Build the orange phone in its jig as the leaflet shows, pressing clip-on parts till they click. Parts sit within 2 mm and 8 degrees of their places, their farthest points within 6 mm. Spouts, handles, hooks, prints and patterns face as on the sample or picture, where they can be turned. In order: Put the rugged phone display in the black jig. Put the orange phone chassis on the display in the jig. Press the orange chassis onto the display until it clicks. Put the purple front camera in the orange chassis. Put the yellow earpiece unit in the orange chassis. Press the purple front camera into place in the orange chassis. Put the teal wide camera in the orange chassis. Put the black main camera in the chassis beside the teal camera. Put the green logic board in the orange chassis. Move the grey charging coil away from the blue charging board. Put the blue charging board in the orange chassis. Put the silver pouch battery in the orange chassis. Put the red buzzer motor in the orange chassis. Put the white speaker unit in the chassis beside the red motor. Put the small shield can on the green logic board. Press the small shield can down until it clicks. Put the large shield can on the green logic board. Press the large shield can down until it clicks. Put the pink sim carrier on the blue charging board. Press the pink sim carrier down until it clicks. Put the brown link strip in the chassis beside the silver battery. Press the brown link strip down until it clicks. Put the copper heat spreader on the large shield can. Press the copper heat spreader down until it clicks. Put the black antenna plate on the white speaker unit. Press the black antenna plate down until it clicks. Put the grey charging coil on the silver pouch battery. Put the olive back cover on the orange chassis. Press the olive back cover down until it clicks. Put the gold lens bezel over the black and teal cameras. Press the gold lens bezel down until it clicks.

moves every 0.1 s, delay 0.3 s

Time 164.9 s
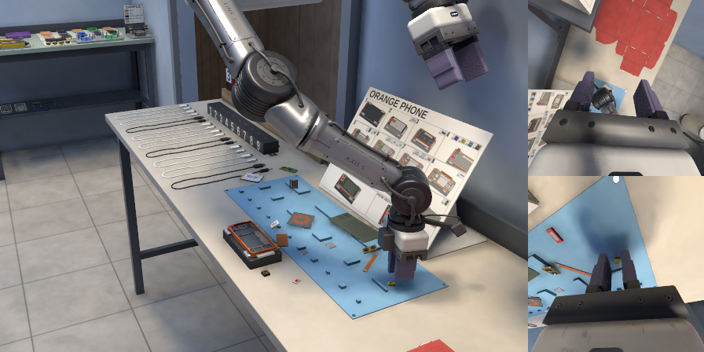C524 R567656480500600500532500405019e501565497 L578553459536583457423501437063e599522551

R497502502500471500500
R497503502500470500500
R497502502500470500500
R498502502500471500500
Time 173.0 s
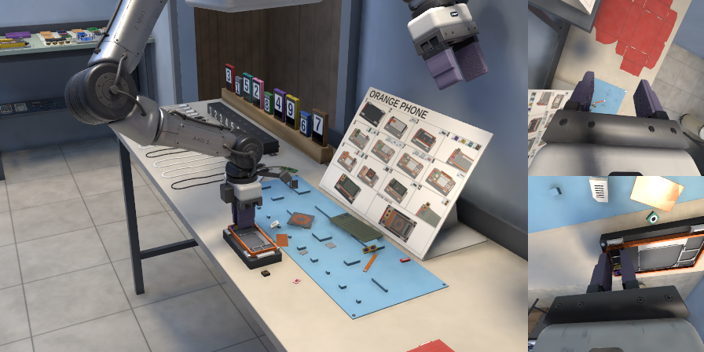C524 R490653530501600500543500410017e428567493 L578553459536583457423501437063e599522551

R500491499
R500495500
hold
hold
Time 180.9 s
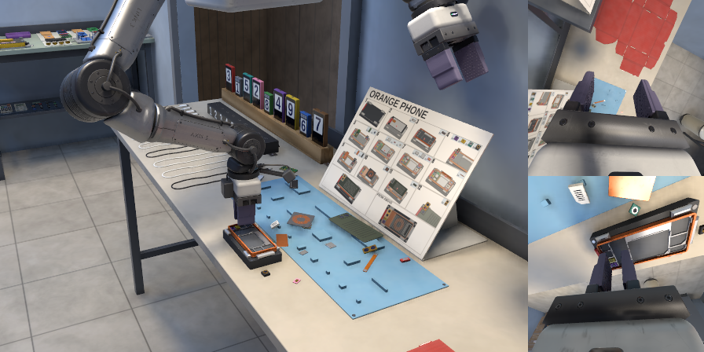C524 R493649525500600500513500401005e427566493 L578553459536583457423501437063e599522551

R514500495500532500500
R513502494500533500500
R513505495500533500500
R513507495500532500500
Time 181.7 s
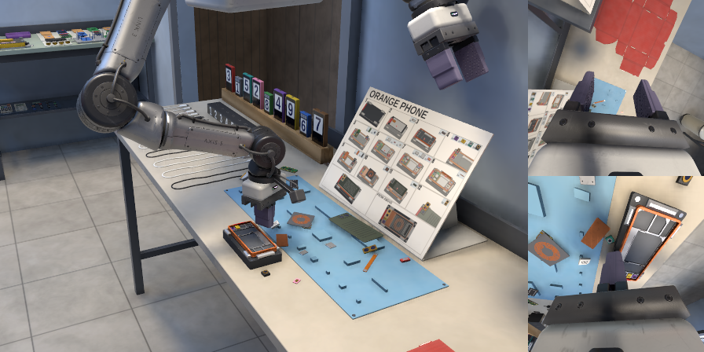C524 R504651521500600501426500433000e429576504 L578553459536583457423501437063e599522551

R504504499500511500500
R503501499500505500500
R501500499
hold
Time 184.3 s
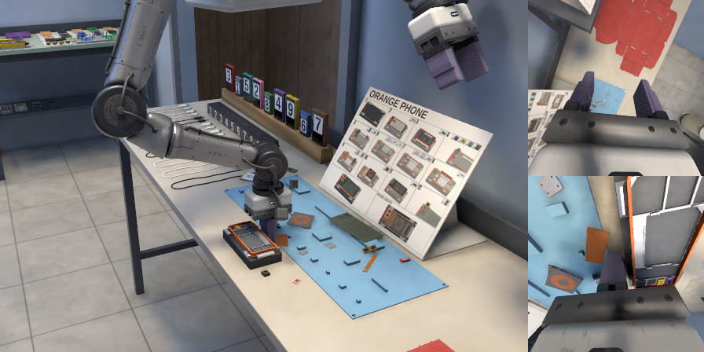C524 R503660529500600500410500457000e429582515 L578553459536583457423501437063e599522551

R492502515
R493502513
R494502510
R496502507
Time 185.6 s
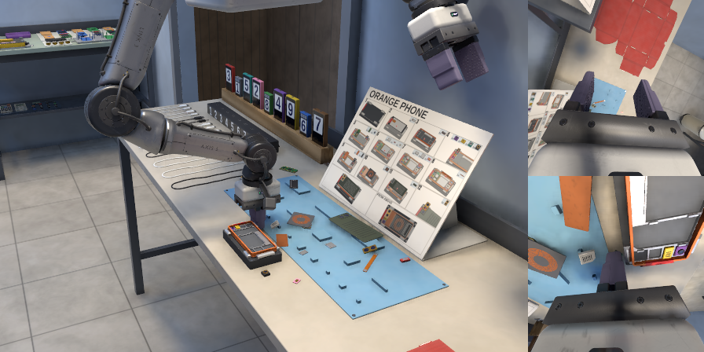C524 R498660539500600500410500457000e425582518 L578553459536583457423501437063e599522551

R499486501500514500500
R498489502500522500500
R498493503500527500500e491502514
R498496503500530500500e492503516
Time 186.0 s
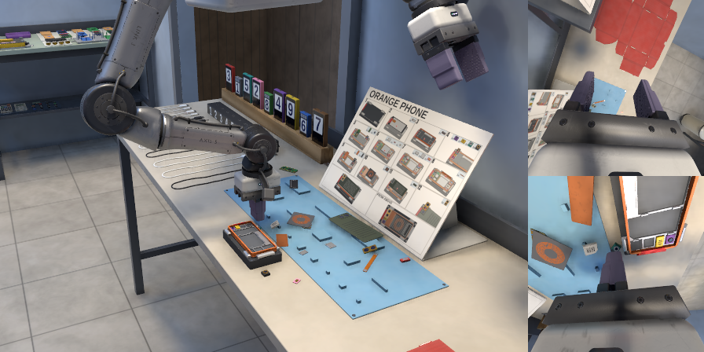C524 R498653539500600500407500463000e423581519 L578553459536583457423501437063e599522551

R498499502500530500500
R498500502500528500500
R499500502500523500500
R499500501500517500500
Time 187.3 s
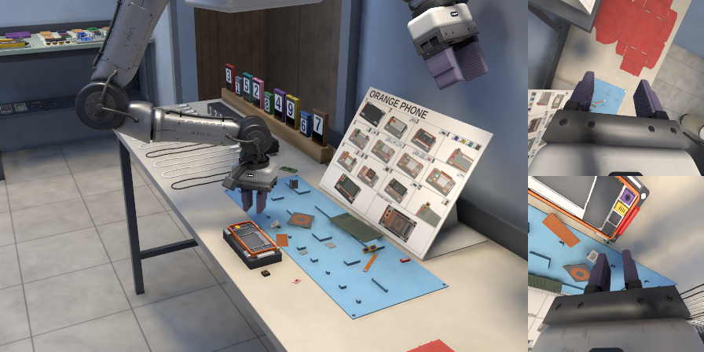C524 R496650541500600500407500536022e418583532 L578553459536583457423501437063e599522551

R507515501500497500500
R506514501
R503511500500499500500e506502498
R501510500
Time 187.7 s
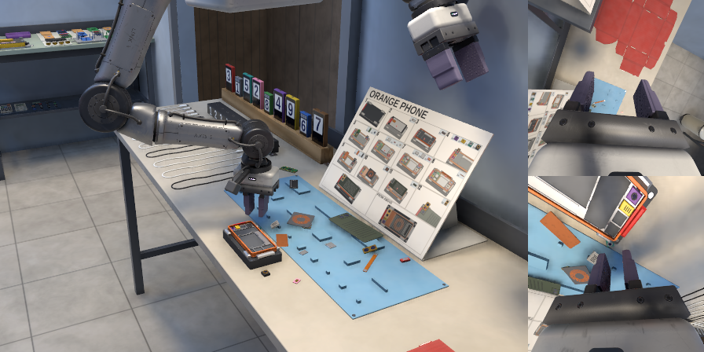C524 R499655541500600500406500533022e421585533 L578553459536583457423501437063e599522551

R500511500
R499509501
R499505500
R500502499
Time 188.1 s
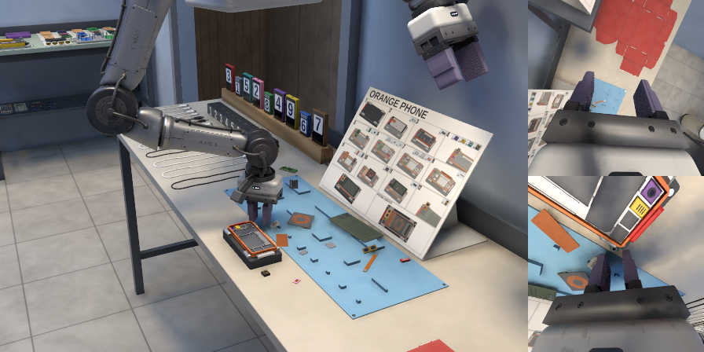C524 R499659541500600500405500532022e423586533 L578553459536583457423501437063e599522551

hold
hold
R499500500500500500487
hold
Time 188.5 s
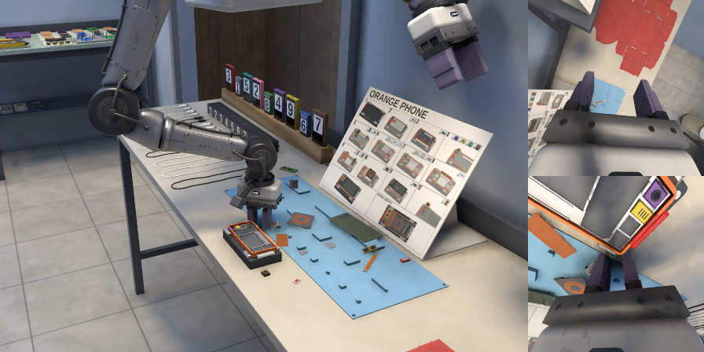C524 R499661541500600500405500532022e423586533 L578553459536583457423501437063e599522551

hold
hold
hold
hold
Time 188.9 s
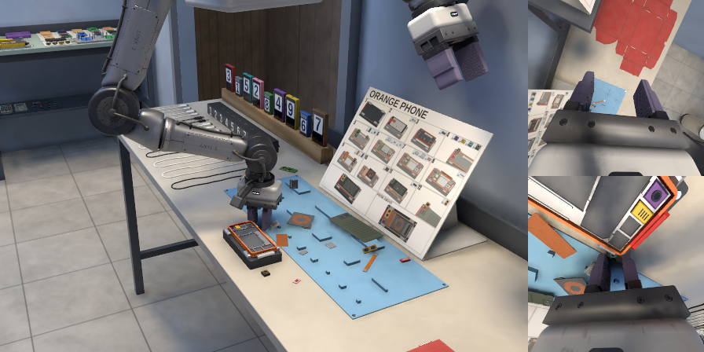C524 R499661541500600500405500532012e423586533 L578553459536583457423501437063e599522551

R500498500
R500495500
R500489500
R500484500
R499481500500498500500
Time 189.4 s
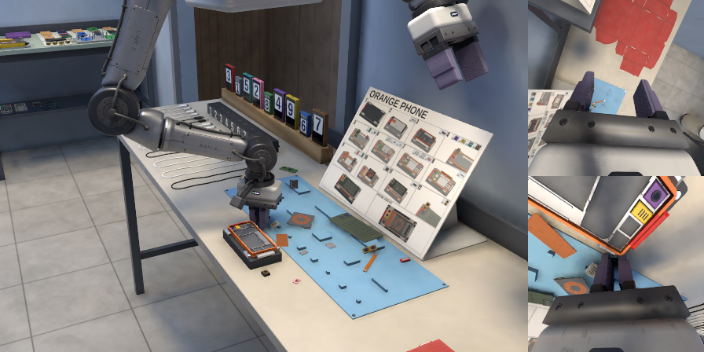C524 R499661541500600500405500532011e423586533 L578553459536583457423501437063e599522551

R498481498500494500500
R493483495500487500500
R489487491500480500500e492488474
R486492489500474500500
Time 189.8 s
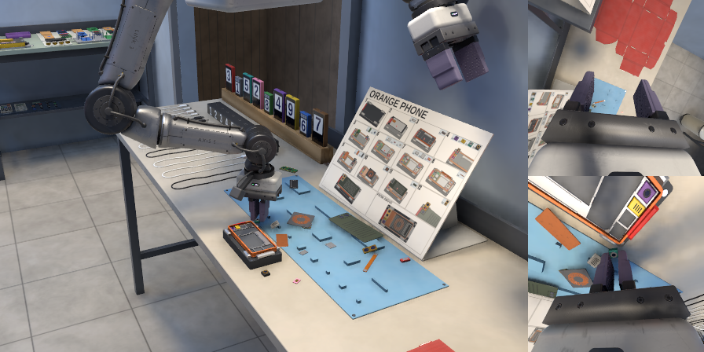C524 R499654541500600500405500530011e421584531 L578553459536583457423501437063e599522551

R486496488500471500500
R485498490501472500500
R486499490501474500500
R489500491500478500500
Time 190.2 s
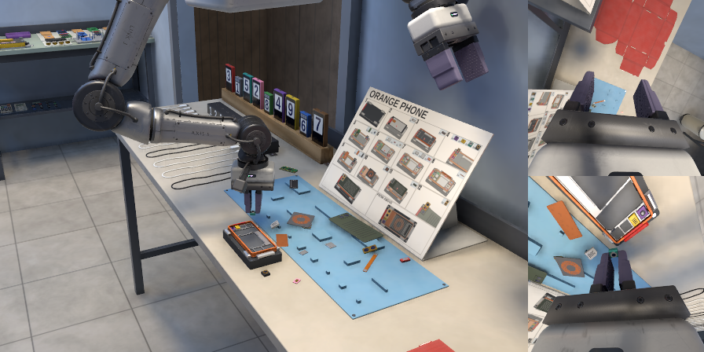C524 R494649537500600500400500498011e417579520 L578553459536583457423501437063e599522551

R492502493500484500500
R495504497500490500500
R497506498500495500500
R499507500
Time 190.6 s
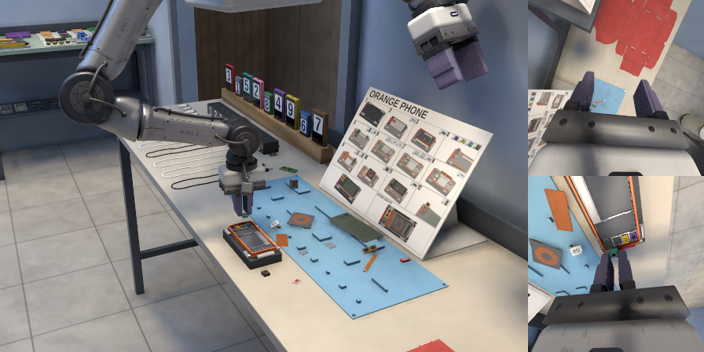C524 R488649533500600500408500461011e414574513 L578553459536583457423501437063e599522551

R500507500
R500505500
hold
hold
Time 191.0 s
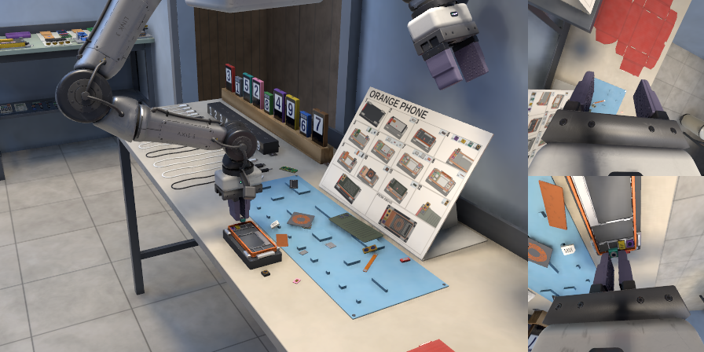C524 R487651533500600500410500457011e415574513 L578553459536583457423501437063e599522551

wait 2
R500501500
R500502500
R500504501
R500504501
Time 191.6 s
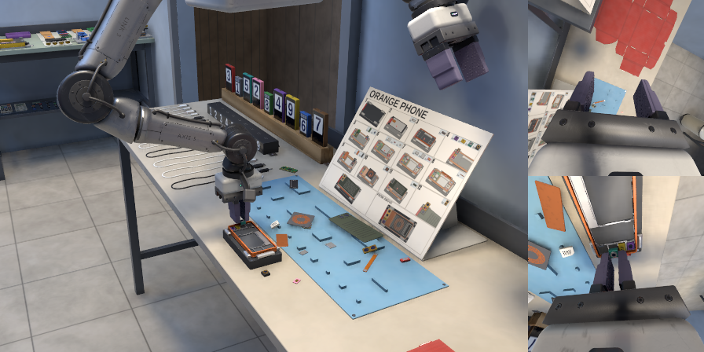C524 R487652533500600500410500457011e415574513 L578553459536583457423501437063e599522551

R500503500
hold
hold
hold
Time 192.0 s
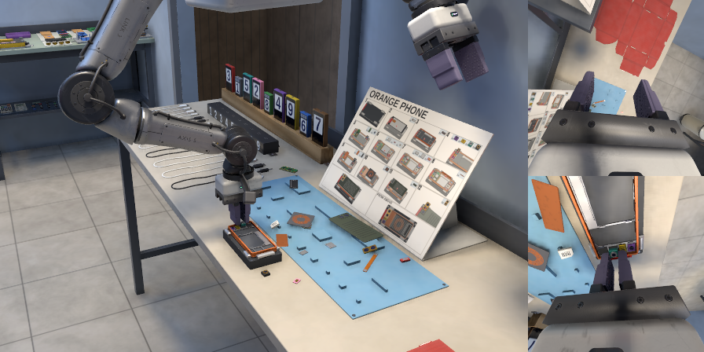C524 R488654533500600500410500457011e415575514 L578553459536583457423501437063e599522551

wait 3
R500500500501500499500
R501500500501500498500
R500500500
R500500500500500500504
R500500500500500500500
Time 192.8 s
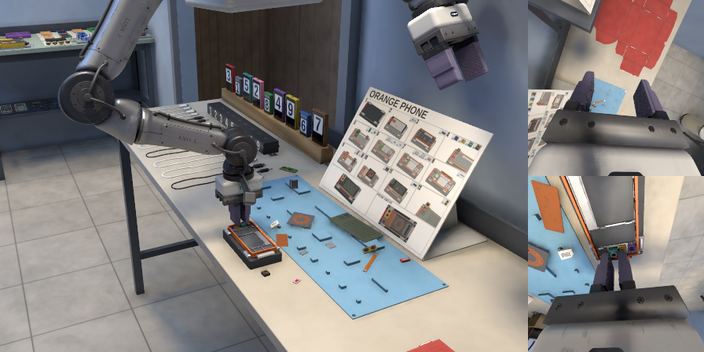C524 R488654533501600501410502457011e415574513 L578553459536583457423501437063e599522551

hold
hold
hold
R500498500
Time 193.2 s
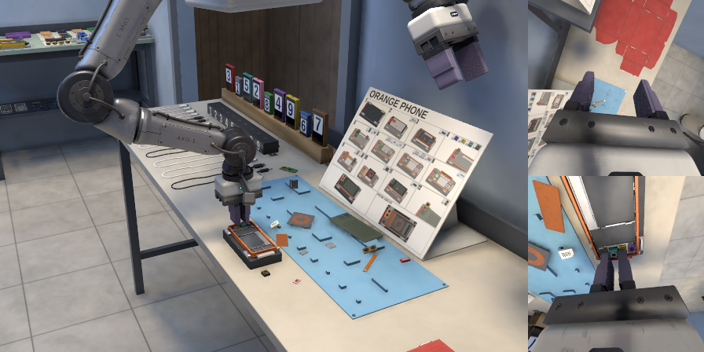C524 R488654533502600501410502457015e415574513 L578553459536583457423501437063e599522551

R500495500500500501500
R500491500e501497495
R500489500499500501500
R500491500
R500495500
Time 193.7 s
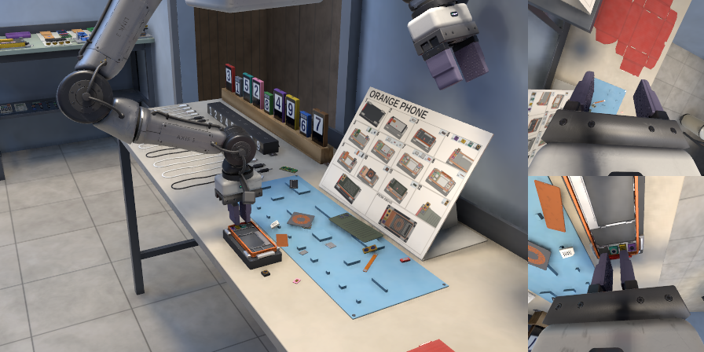C524 R488652533501600501410502457015e415574512 L578553459536583457423501437063e599522551

hold
R500499500500500501500
hold
hold
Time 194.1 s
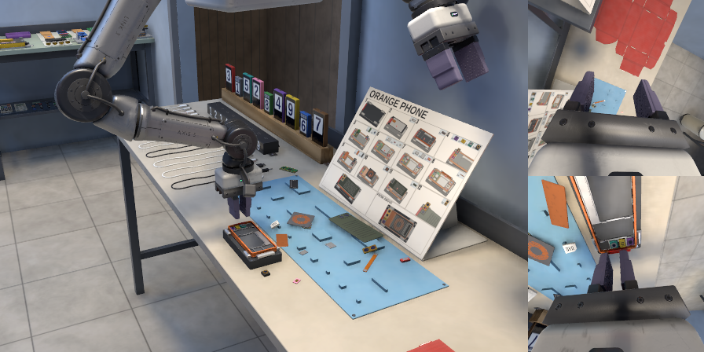C524 R488649533501600500410501457015e414573512 L578553459536583457423501437063e599522551

R502499495
R505498488500499500509
R511498472
R516499458500498500500
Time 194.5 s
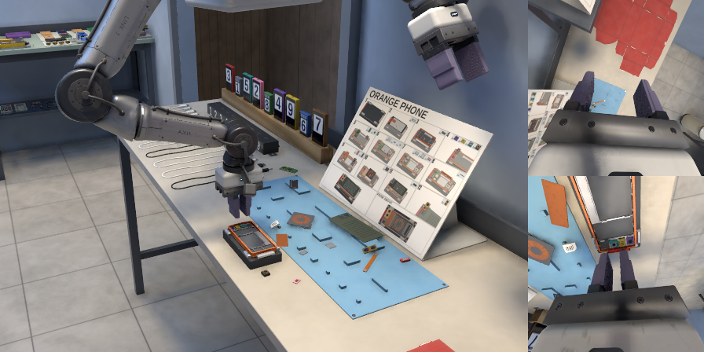C524 R488649533500600500410500457015e415573512 L578553459536583457423501437063e599522551

R520500446500498500500
R522502441500497500500
R522506442e522495478
R521510446500498499500
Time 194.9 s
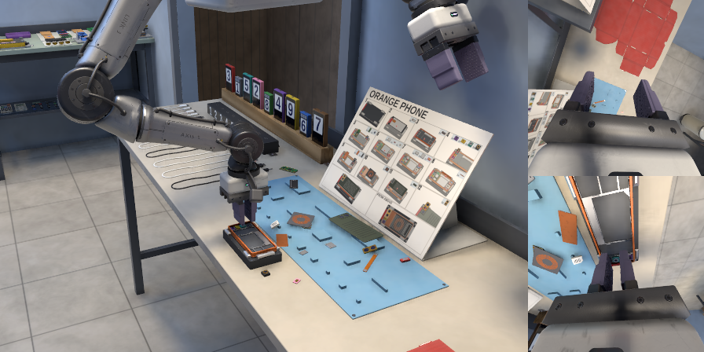C524 R494648516500600500411500455024e419571505 L578553459536583457423501437063e599522551

R518512455500498500500
R513512467500498500500
R508510481
R503507490
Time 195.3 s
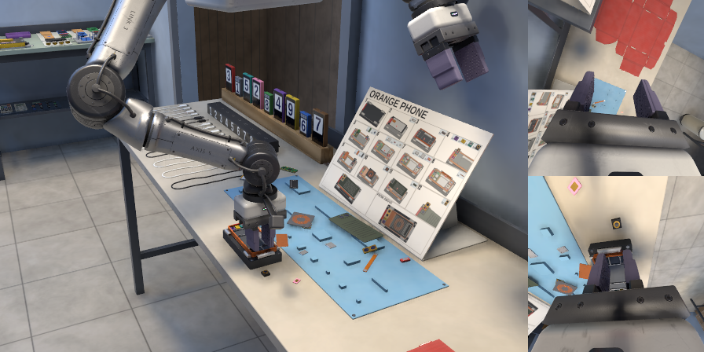C524 R502652493500600501412500452024e428570497 L578553459536583457423501437063e599522551

R501505497
hold
hold
hold
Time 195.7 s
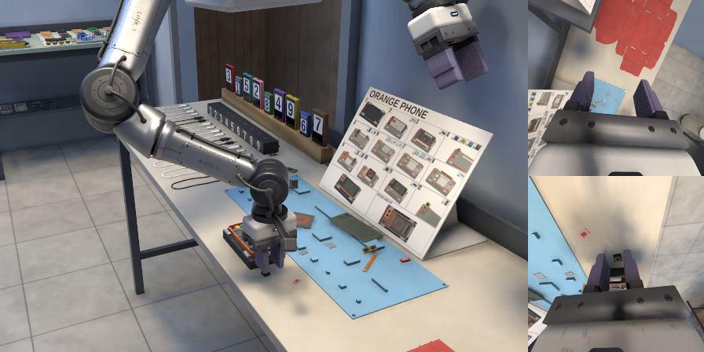C524 R504655487500600501413500451024e432571496 L578553459536583457423501437063e599522551

hold
R499502500
R499505501500499500500
R499508502
R499510503500499500500
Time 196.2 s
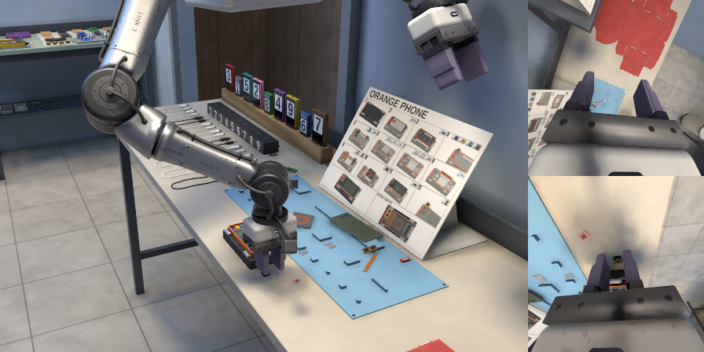C524 R504656487500600500413500451024e432571496 L578553459536583457423501437063e599522551

R499509502
R500507502500499500500
R500505501
R500503500
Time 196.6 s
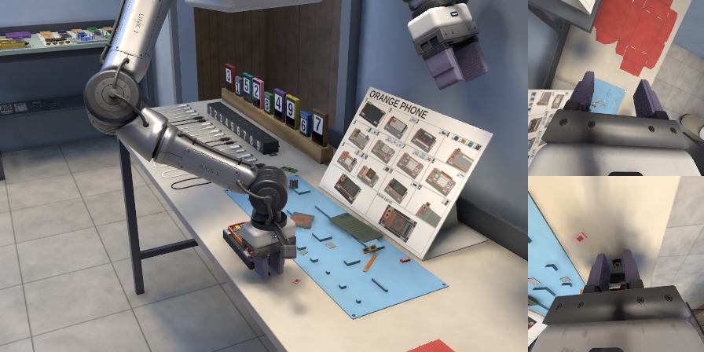C524 R503660488500600500413500450024e433573498 L578553459536583457423501437063e599522551

hold
hold
R500500500500500500487
hold
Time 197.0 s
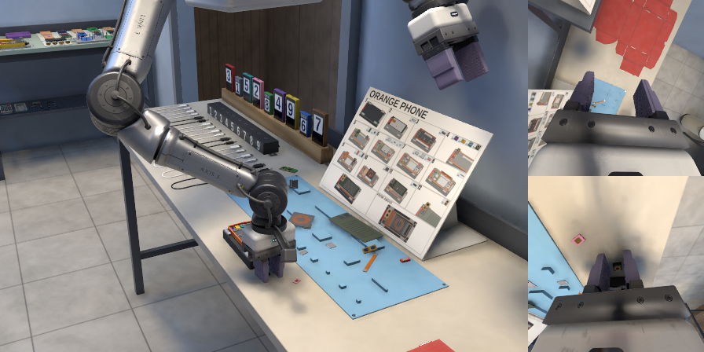C524 R503661488500600500414500449024e433573498 L578553459536583457423501437063e599522551

hold
hold
hold
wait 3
R500498500500500500497
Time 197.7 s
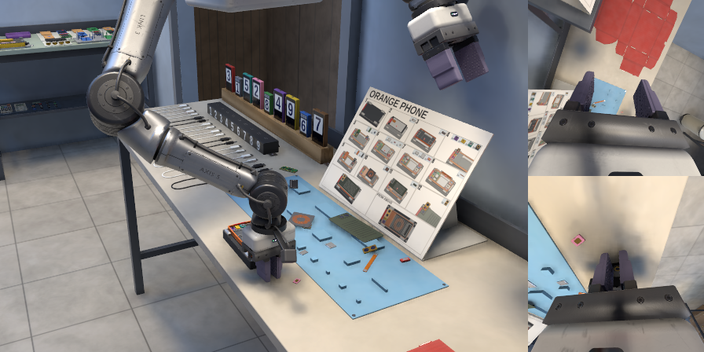C524 R503661488500600500414500449013e433573498 L578553459536583457423501437063e599522551

R500495500
R500490500
R500485501
R499482504
R497482510500501500500
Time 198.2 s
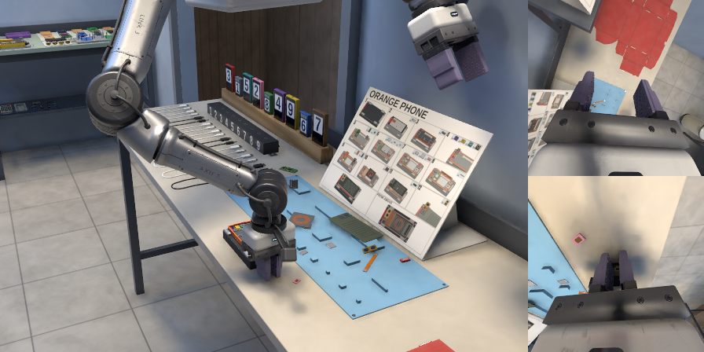C524 R503660488500600500414500449013e433572497 L578553459536583457423501437063e599522551

R494484523500502500500
R491487537500502500500
R488491547500503500500e485502511
R487496551500503500500e486505514
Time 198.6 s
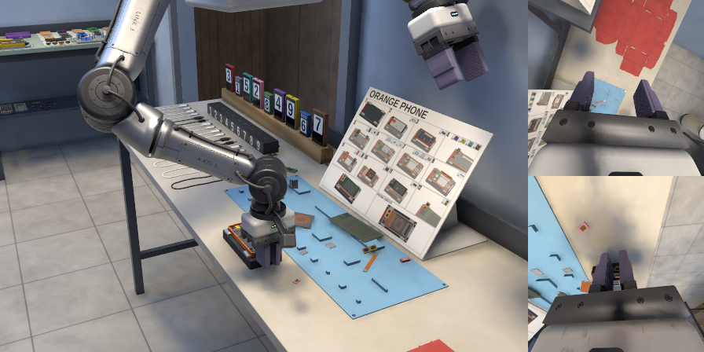C524 R502652491500600500413500450013e428570497 L578553459536583457423501437063e599522551

R487499551500503500500e488507518
R488500549500503500500e490508520
R490500540500503500500e492507517
R492501530
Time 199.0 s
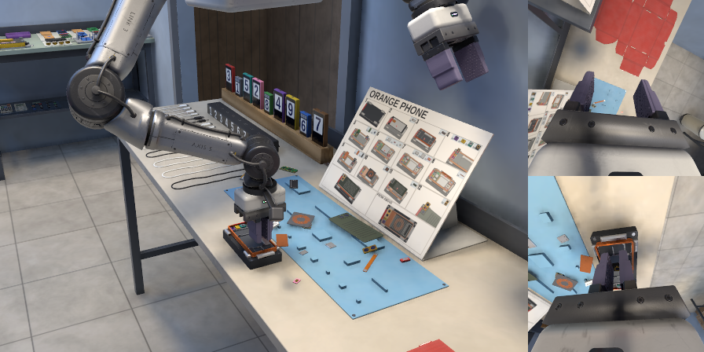C524 R497649514500600500411500454013e422572503 L578553459536583457423501437063e599522551

R496503517
R498506509
R500506503
R500506500
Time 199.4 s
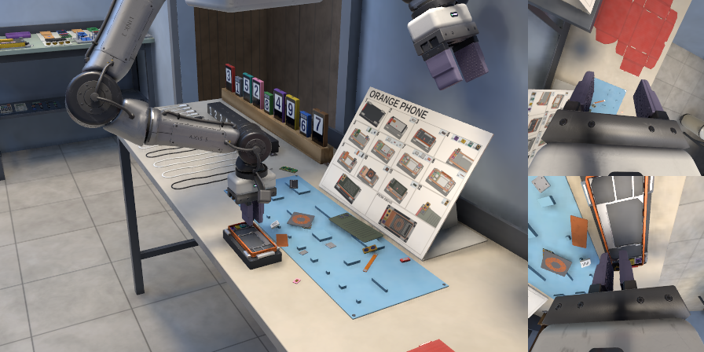C524 R494649527500600500410500457013e420575509 L578553459536583457423501437063e599522551

R500504499
R500502500
hold
hold
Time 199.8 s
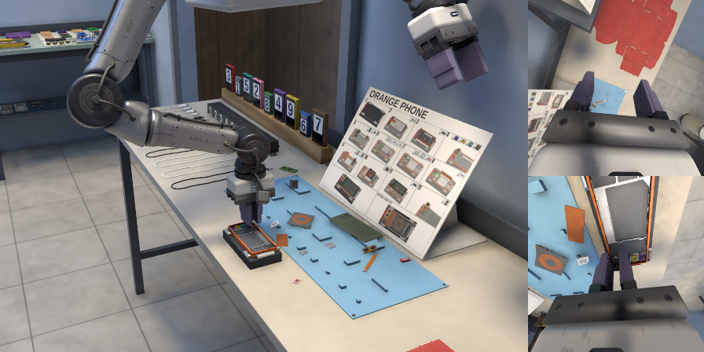C524 R494652528500600500410500457013e420576510 L578553459536583457423501437063e599522551

hold
R500501499500501500500
R500502499
R500504500
R500504500
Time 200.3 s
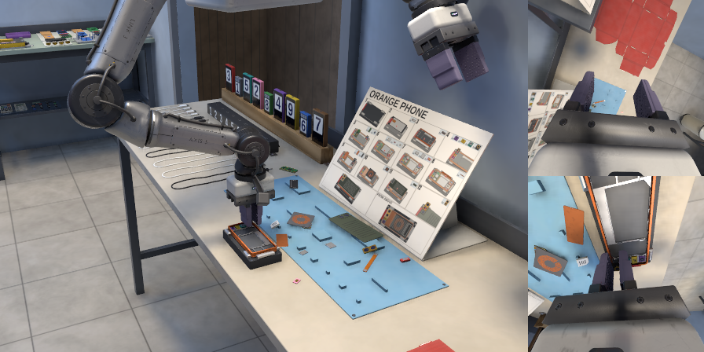C524 R494652528500600500410500457013e420576511 L578553459536583457423501437063e599522551

R500503500
hold
hold
hold
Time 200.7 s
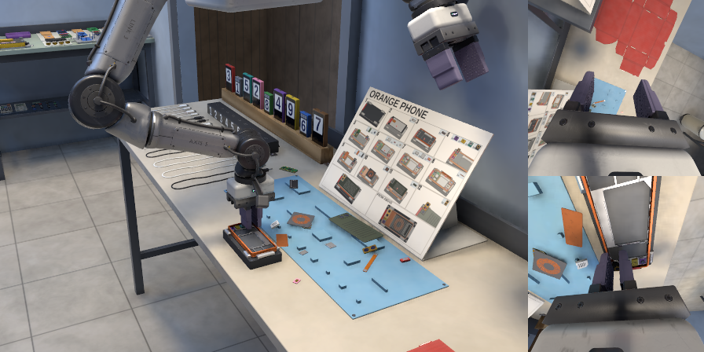C524 R494654528500600500409500457013e420576511 L578553459536583457423501437063e599522551

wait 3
R500500500501500500500
R500500500502500499500
R500500500
R500500500500500500504
hold
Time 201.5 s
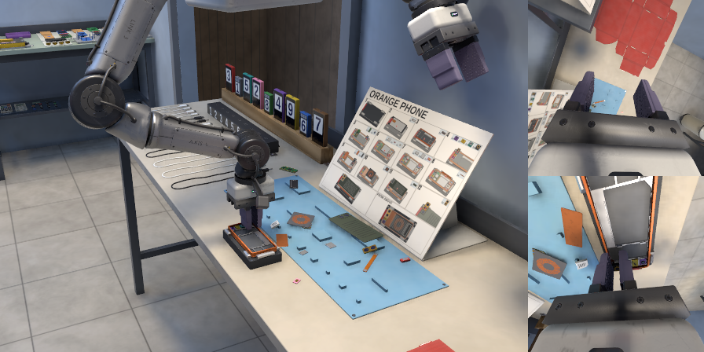C524 R494654528501600502410502457013e420576511 L578553459536583457423501437063e599522551

hold
hold
hold
R500498500
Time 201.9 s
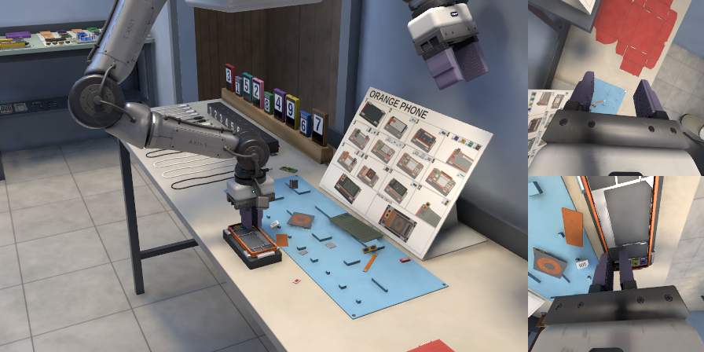C524 R494654528501600501410501457017e420576511 L578553459536583457423501437063e599522551

R500495500
R500491500499500500500
R500489500499500501500
R500491500
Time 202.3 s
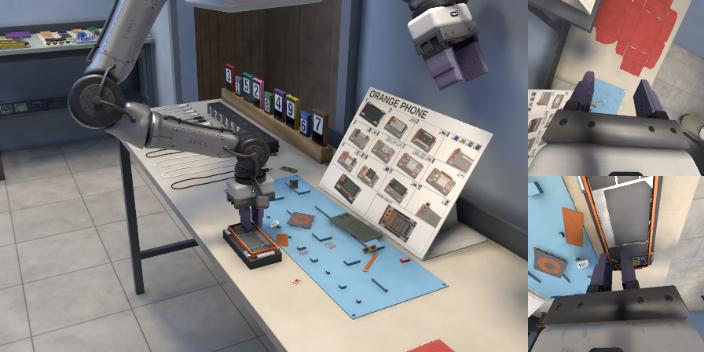C524 R494652528501600501410501457017e420576511 L578553459536583457423501437063e599522551

R500495500
hold
hold
hold
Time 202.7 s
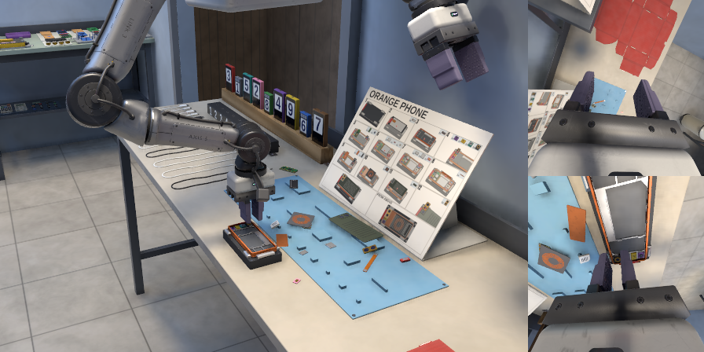C524 R494649528500600500410500457017e420575510 L578553459536583457423501437063e599522551

R502499505500499500500
R503499512500498500517
R507498528500496500500
R510498544500494500500
R514499556500492500500e518521525
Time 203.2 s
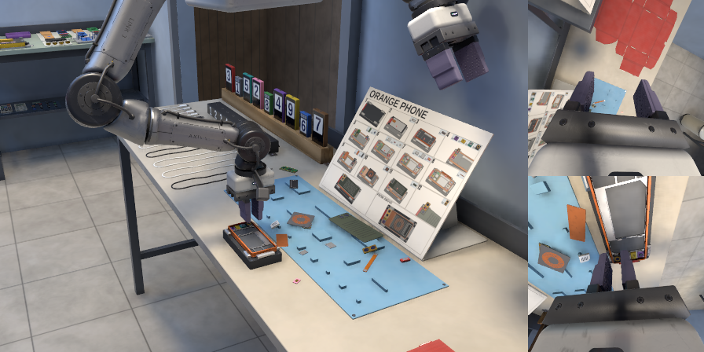C524 R495649530500600500410500456017e420576511 L578553459536583457423501437063e599522551

R515500560500491500500e522522528
R516500561500491500500e524522532
R515500562500491500500e525520536
R515500563500491500500e526518537
